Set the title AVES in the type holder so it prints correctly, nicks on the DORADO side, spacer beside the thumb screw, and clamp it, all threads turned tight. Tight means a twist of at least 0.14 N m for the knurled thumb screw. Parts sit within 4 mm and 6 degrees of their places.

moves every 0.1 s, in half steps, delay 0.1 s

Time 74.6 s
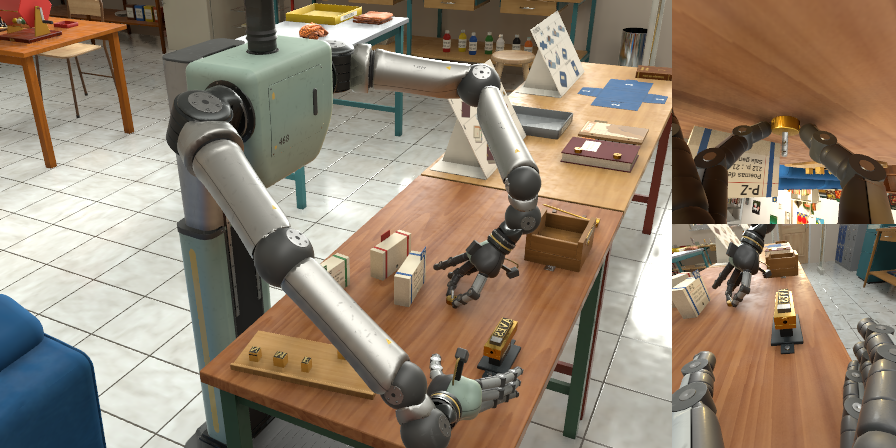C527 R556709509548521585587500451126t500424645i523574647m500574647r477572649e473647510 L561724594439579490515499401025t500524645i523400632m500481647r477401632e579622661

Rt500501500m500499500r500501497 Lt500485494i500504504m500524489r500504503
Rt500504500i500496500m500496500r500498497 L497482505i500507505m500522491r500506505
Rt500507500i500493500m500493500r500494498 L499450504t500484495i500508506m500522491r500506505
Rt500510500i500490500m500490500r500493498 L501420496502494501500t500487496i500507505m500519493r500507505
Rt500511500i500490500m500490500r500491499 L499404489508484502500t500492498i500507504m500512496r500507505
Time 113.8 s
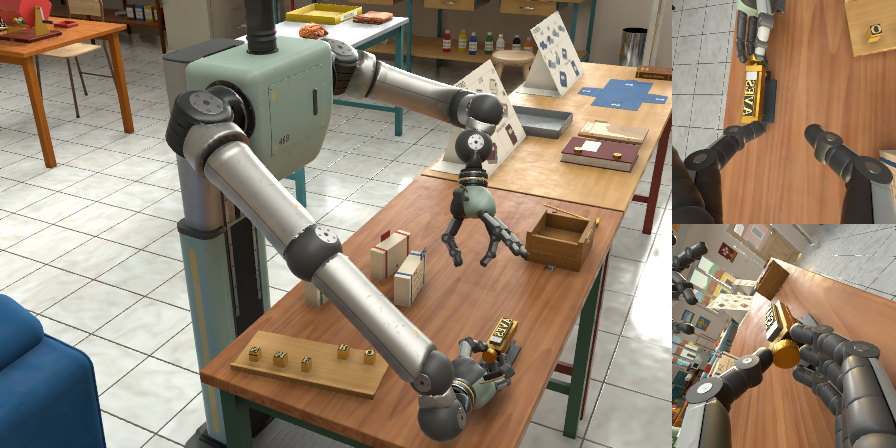C527 R566713525549515586552574457023t500481644i523515645m500522647r477515645e485653522 L563684566493582443416526548038t500529645i523397629m500473647r477398629e576643679

R497498503507502514500t500501500m500498499
R497498503501500504500t500499500m500501500
R497498505490498483500i500501500r500501500
R497498505469492446500t500499500i500502500m500501500r500502500
R497498503450484416500m500501500
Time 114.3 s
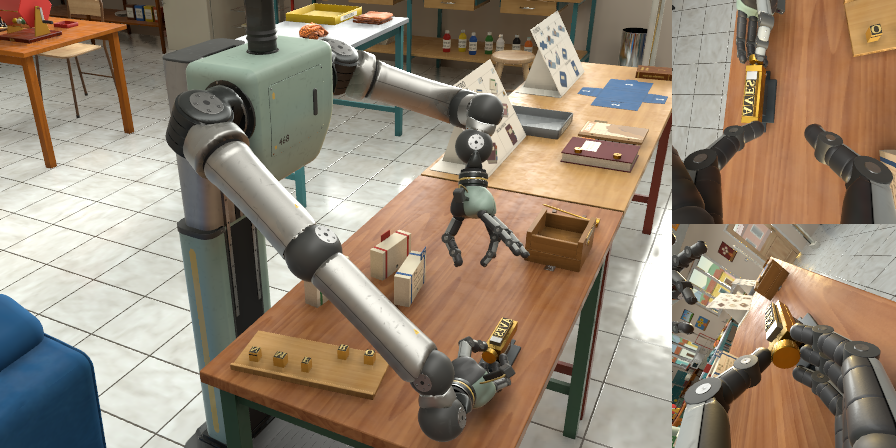C527 R566714525549515586561564453026t500479644i523515646m500523647r477515646e484652521 L563685566493582443416526548038t500529645i523397629m500473647r477398629e576643679

R497496503441482402500t500497500i500504500m500503500r500504500
R495496503442482400500t500495500i500507501m500504500r500507501
R496498501442480398500t500494500i500507501m500502500r500507501
R498496501442480398500t500496501i500506501r500506501
R497496503442482398500t500498500m500499499
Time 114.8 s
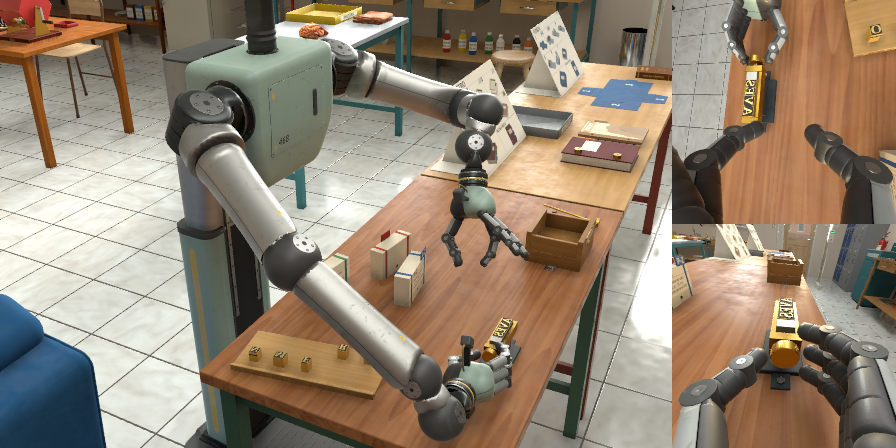C527 R566714525549516586583461460035t500474645i523523646m500526647r477523646e475652513 L563684566493582443416526548038t500529645i523397629m500473647r477398629e576643679

R497496503442482398500
R497498503442482400500
R498498501442482400500t500502500i500498500m500498500r500498500
R498498501442482400500t500504500i500495500m500495500r500495500
R499498504445482405500
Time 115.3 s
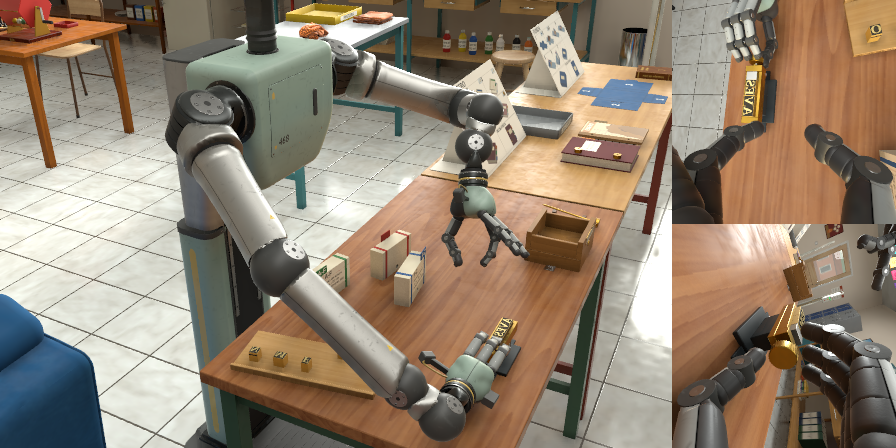C527 R566714525549516586512401511031t500474645i523523647m500524647r477523647e471654512 L563684566493582443416526548038t500529645i523397629m500473647r477398629e576642679

R499496504460488431500t500504500i500495500m500495500r500495500
R497496503481494464500t500501500i500496500m500495500r500496500
R498496501497500495500t500506498i500497499m500497499r500497499
R498496501511504520500t500513496i500495498m500494498r500495498
R498496501531510554500t500518493i500493497m500492497r500493497
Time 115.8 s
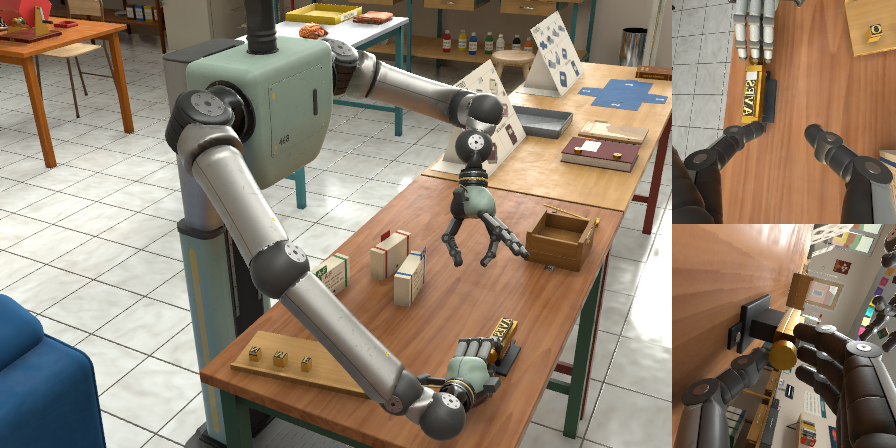C527 R566714525549516586486405526024t500477644i523517646m500520646r477516646e471655512 L563684566493582443416526548038t500529645i523397629m500473647r477398629e576642679

R498496501550516584500t500516494
R498494501557518598500t500516494i500495499m500489497r500495499
R498494501558518602500t500514495
R498494501556518602500t500513496i500499500r500499500
R498494501556520600500t500511496e520496511
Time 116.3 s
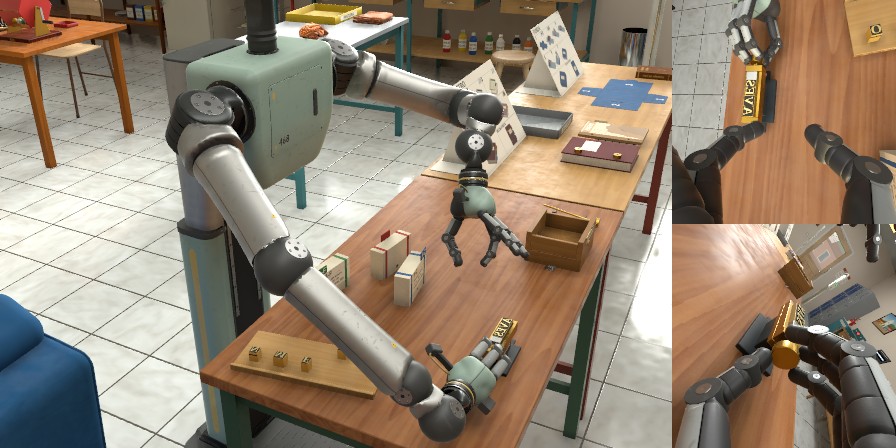C527 R566714525549515586566430475023t500480644i523510644m500521647r477510644e473653513 L563684566493582443416526548038t500529645i523397629m500473647r477398629e576642679

R498494501558520600500t500510497i500502501m500489497r500502501
R498496501558518602500t500508498m500490497
R499496502558518602500t500507498i500503501r500503501e545500535
R499496502558518602500t500505499m500490497
R497496503558518602500m500491497
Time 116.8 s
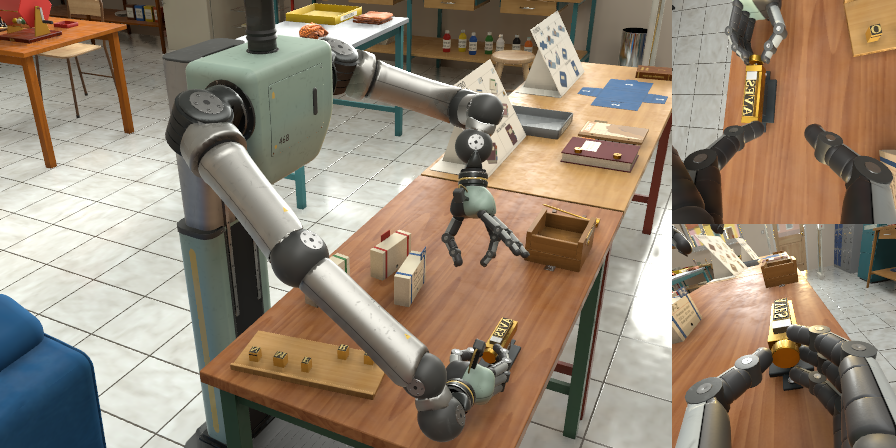C527 R566714525549515586580532449023t500481644i523512645m500521647r477512645e481652519 L563684566493582443416526548038t500529645i523397629m500473647r477398629e576642679

R499496504553518595500t500503499m500493498
R499498504538512566500t500501500m500498499e511506513
R497498505520506534500t500499500m500501500
R495498505502502507500e492500492
R497498503488498482500t500499500i500501500r500501500
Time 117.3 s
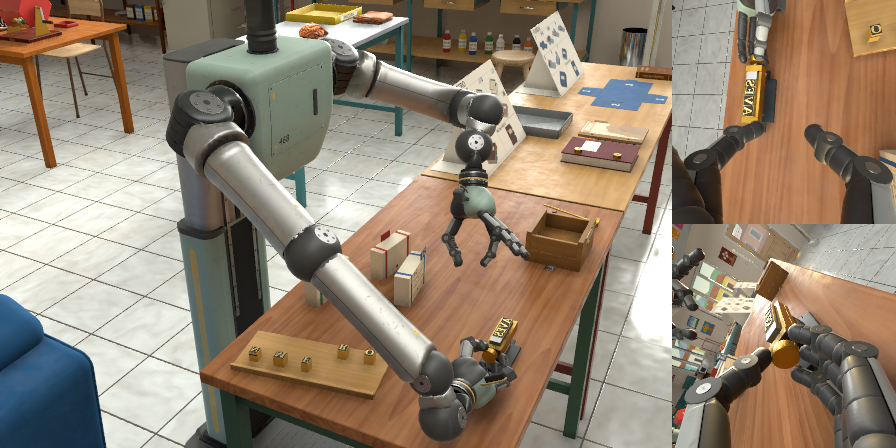C527 R566714525549515586547578459026t500479644i523513645m500523648r477513645e484652521 L563684566493582443416526548038t500529645i523397629m500473647r477398629e576642679

R497498503469490446500t500499500m500501500
R495498505450484414500t500497500i500503500m500503500r500503500
R495498503441482402500t500494500i500508501m500504500r500508501
R496496501440482399500t500499500i500503502m500495499r500503502
R498496501442480398500t500501500i500502501m500496499r500502501
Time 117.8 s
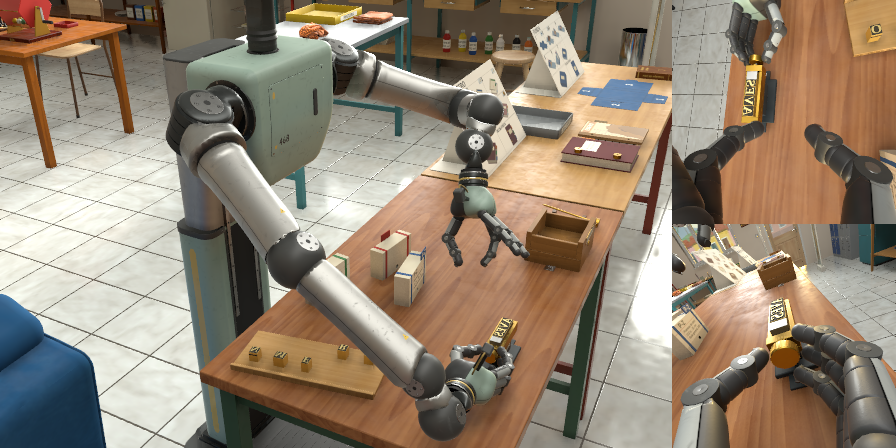C527 R566714525549516586586505450032t500475645i523518646m500525647r477518646e475652514 L563684566493582443416526548038t500529645i523397629m500473647r477398629e576642679

R497496503445482403500t500509498i500496500m500493498r500496500
R497498505462488432500t500502500i500499500m500497499r500499500
R496498501480494466500t500499500m500499500
R498498501497500495500t500505498i500498499m500496499r500498499
R497496503511504520500t500512496i500494498m500492498r500494498
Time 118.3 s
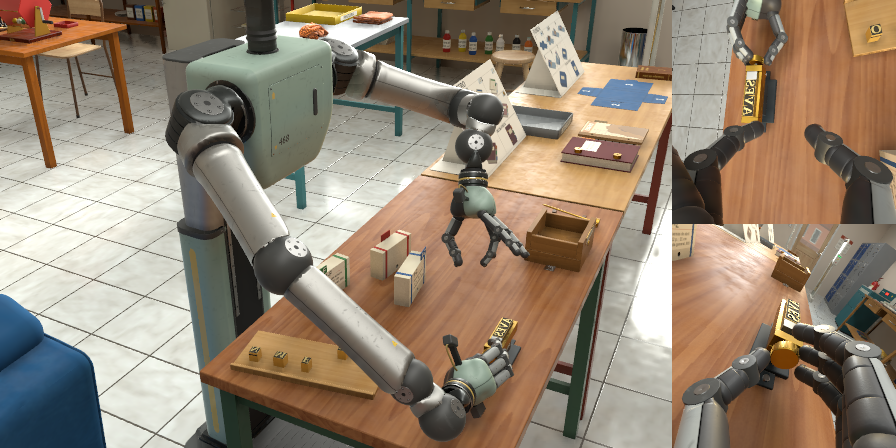C527 R566714525549516586578448465026t500478644i523517646m500521647r477516646e472652512 L563684566493582443416526548038t500529645i523397629m500473647r477398629e576642679

R497498503531510554500t500516494i500493497m500490497r500492497
R498496501548516585500t500514495r500494498e526500517
R499496502556518600500t500512496i500496499m500488497
R499496502558520602500t500510496i500499500r500499500
R499494502560520603500t500509498i500500501m500488497
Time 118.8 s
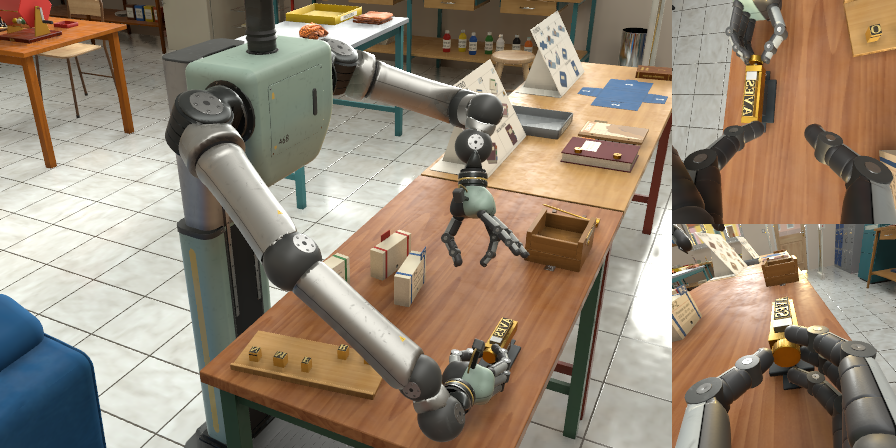C527 R565715525549516586580530448022t500482643i523509644m500521647r477509644e478652516 L563684566493582443416526548038t500529645i523397629m500473647r477398629e576643678

R501490502555518595500t500508498m500489497r500501501
R501490502534510561500t500507498i500501501m500490497
R501492502513504522500t500507498i500502501m500492497r500502501
Rt500506498m500493498r500502501
Rt500505499i500502501m500494498r500502501
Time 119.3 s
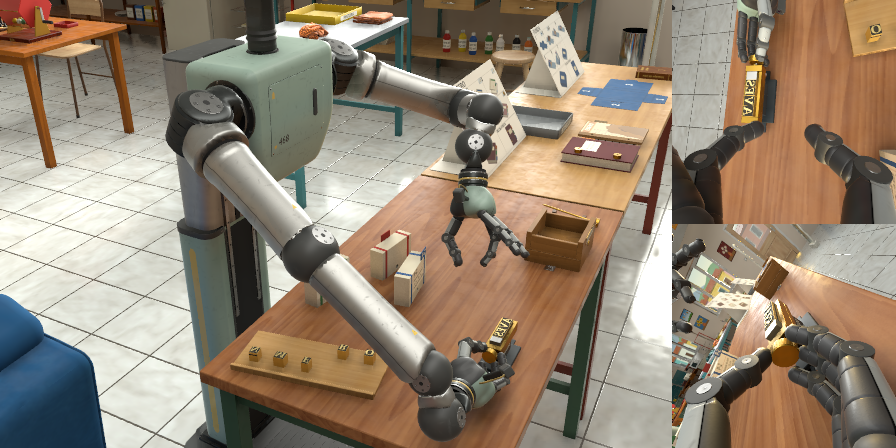C527 R566714525549516586551574457023t500480644i523511645m500521647r477511645e484653521 L563684566493582443416526548038t500529645i523397629m500473647r477398629e576642678

R499494504501500502500t500503499m500495498
R499494504506502510500t500501500i500499500m500498500r500499500
R499496504507504512500t500500499i500499499m500499500r500499499
R497498505499500502500t500499500i500500499m500501500r500500499
R492500506490496483500i500501500r500501500
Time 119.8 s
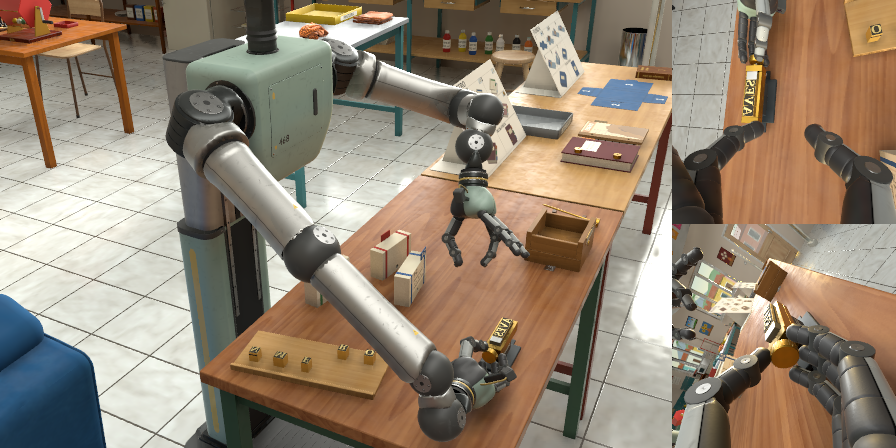C527 R566714525549516586547578459025t500479644i523511645m500522647r477511645e484652521 L563684566493582443416526548038t500529645i523397629m500473647r477398629e576642678

R492504506475492454500t500499500i500502500m500502500r500502500
R493506504460488431500i500503502m500498499r500503502
R498502501453486421500t500507498i500500501m500494498r500500501
R500498500455486422500t500516495i500494499m500489497r500495499
R499498502467490444500t500522491i500489496m500487496r500490496
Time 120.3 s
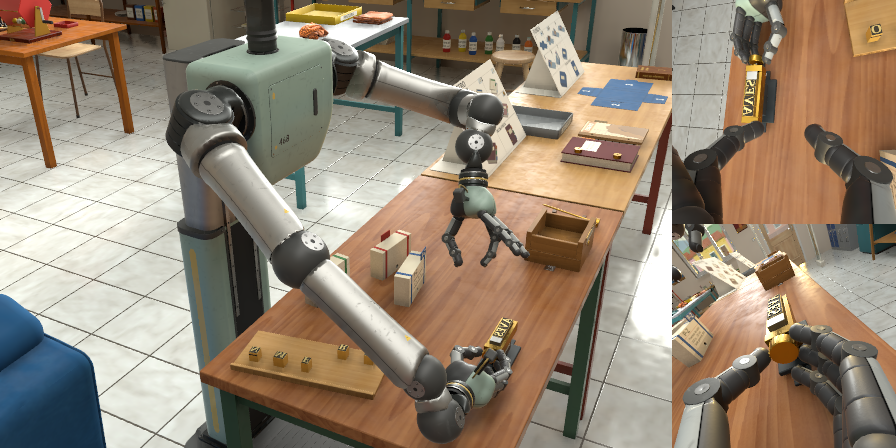C527 R566715525549516586583521449022t500480644i523513646m500520646r477512646e478653516 L563684566493582443416526548038t500529645i523397629m500473647r477398629e576643679

R498498501482494468500i500491496
R498496501493498486500t500519492i500489496m500487496r500494498
R498496501499500498500t500517493i500490496r500498500
R498496501509502515500t500516494m500488497r500500501
R495494503519506536500t500515494i500491497r500501501
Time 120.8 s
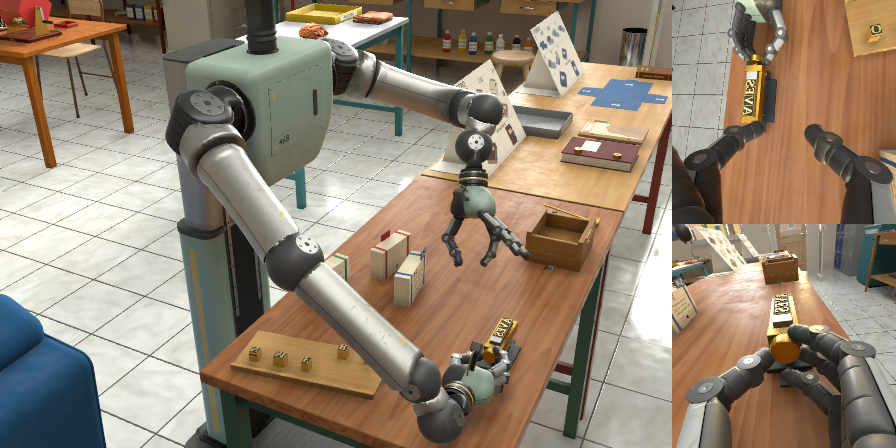C527 R566716525549515586586509449020t500482644i523512646m500520646r477504643e478653516 L563684566493582443416526548038t500529645i523397629m500473647r477398629e576642679

R495494505537512564500t500514494i500492497
R493494504548516583500t500513495i500493498m500489497r500501501
R493494504543514578500t500512495i500495498r500502500
R495496503532510558500t500511496i500498499m500488496r500502501
R495496503522508541500t500510496
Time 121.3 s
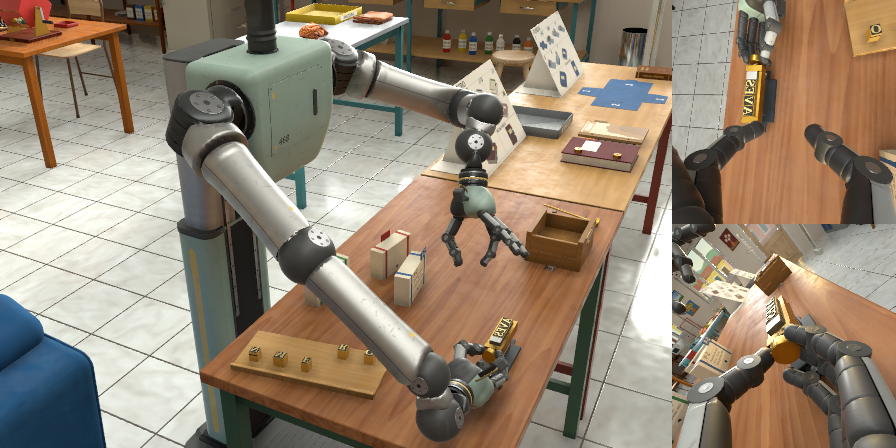C527 R565715526549515586557569455020t500482644i523509645m500521647r477505644e483653520 L563684566493582443416526548038t500529645i523397629m500473647r477398629e576642679

R495498503517506531500i500500499m500488496r500502501
R493500502511504520500t500509497i500501500
Ri500502501
Ri500503501
hold
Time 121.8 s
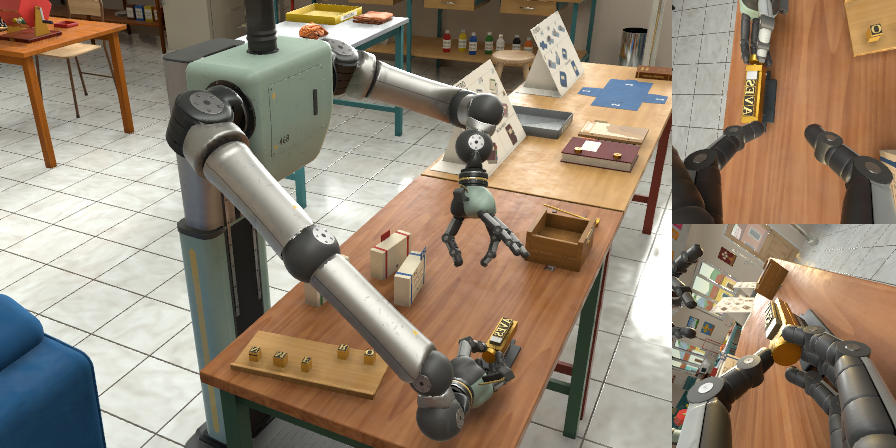C527 R565714526549515586546579460024t500481644i523507645m500523647r477507645e484653521 L563684566493582443416526548038t500529645i523397629m500473647r477398629e576643678

Rt500507498i500502501m500490497
Rt500502499i500501500m500497499
Rt500499500m500501500
Rr500501500
Rt500499500i500502500m500501500r500502500
Rt500499500i500503500r500502500
Rt500497500i500505500m500503500r500504500
Rt500492500i500513501m500506499r500510501
Rt500488501i500520502m500508500r500517502
R493500502t500491501i500524502m500505500r500515502
Rt500495501i500514501m500502500r500511501
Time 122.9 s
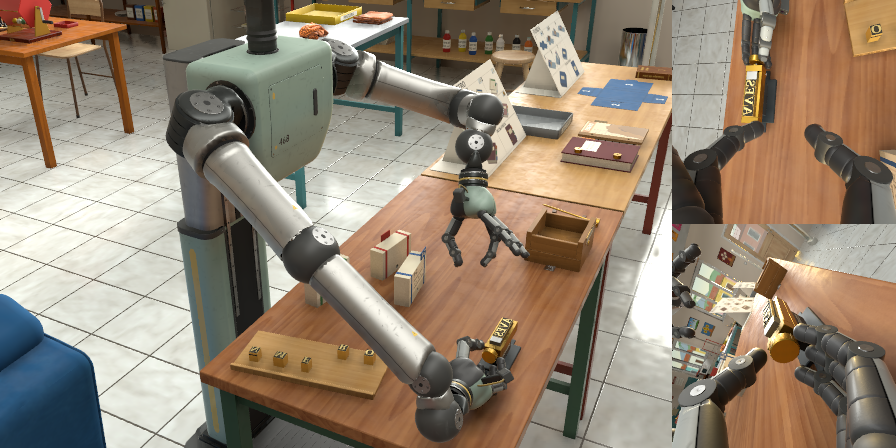C527 R565715526549515586545580460041t500471645i523525646m500530647r477521646e484653521 L563684566493582443416526548038t500529645i523397629m500473647r477398629e576643678

Rt500499500i500504500m500499499r500508500
Ri500498500m500498499r500507500
R496498501r500507501
R493498496m500499500
R483492479499500498500r500506500
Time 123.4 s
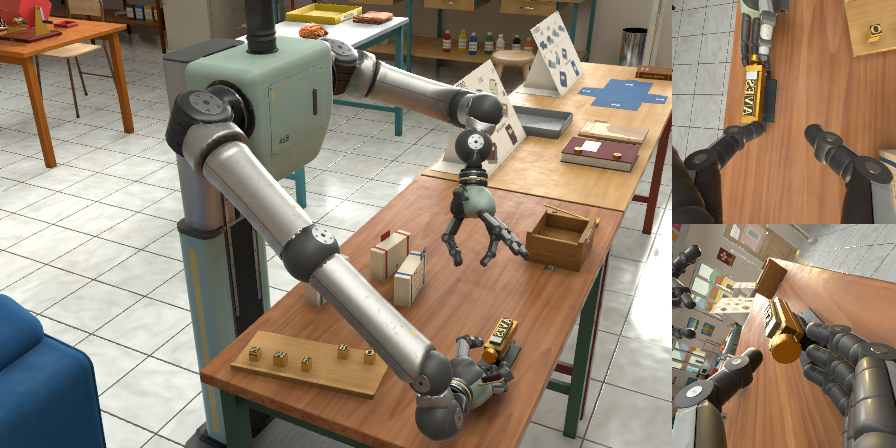C527 R564714526549516586545580460040t500470645i523529646m500528646r477527647e484653521 L563684566493582443416526548038t500529645i523397629m500473647r477398629e576642679

R473482462491498494500r500506499
R472464459472494480500r500502499
R477448471451488468500r500498500e454434430
R480438480440480461500e440428428
R481436485440474461500r500497500e437436440
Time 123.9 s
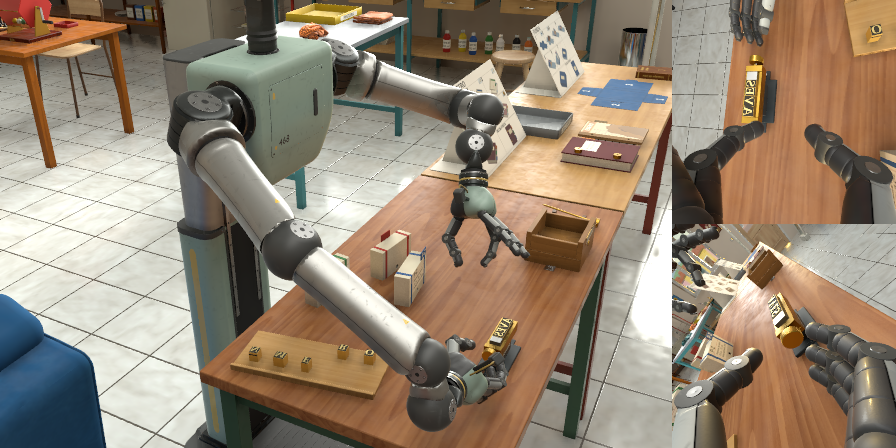C527 R559705516547533582564552443040t500470645i523528646m500528646r477530646e472640506 L563684566493582443416526548038t500529645i523397629m500473647r477398629e576642679

R483438485440472461500r500498500e447440451
R486442484443470464500e458438464
R489452487453472473500e479442478
R492464492466478481500
R495478497480488489500 L499498502
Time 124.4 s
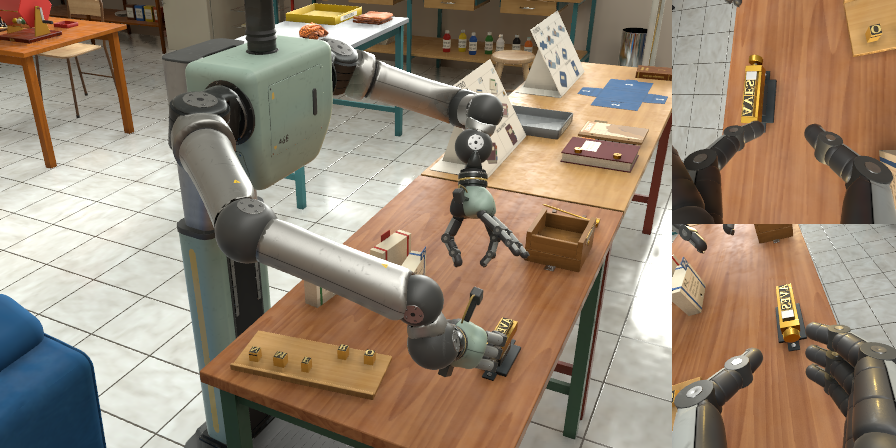C527 R556692511541556572586503449040t500470645i523528646m500528646r477528646e460626497 L563684566493582443416526548038t500529645i523397629m500473647r477398629e576643679

hold
hold
hold
hold
hold
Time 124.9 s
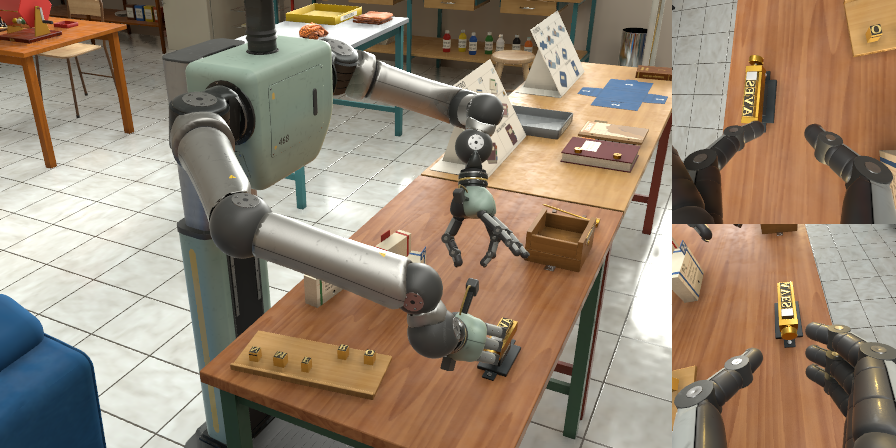C527 R556692511541557571587500450040t500470645i523528646m500528646r477528646e459625496 L563685566493582443416526548038t500529645i523397629m500473647r477398629e576643679

R499498504
hold
hold
hold
R499498504
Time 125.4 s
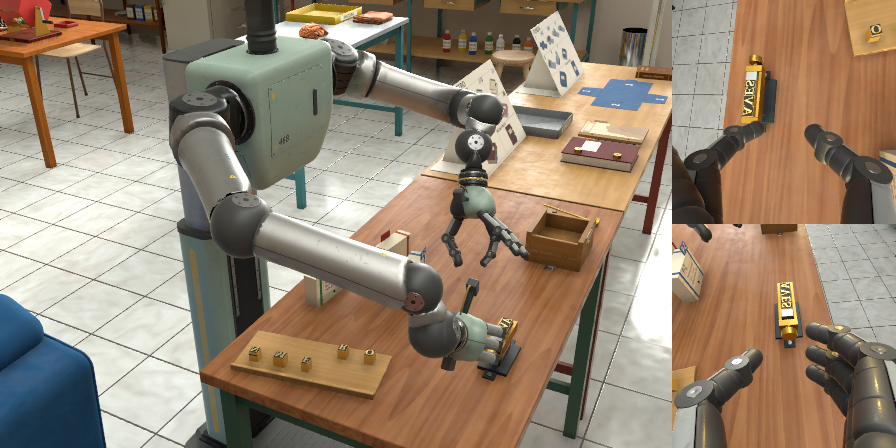C527 R556692511541557571587500450040t500470645i523528646m500528646r477528646e459625496 L563685566493582443416526548038t500529645i523397629m500473647r477398629e576643679

done
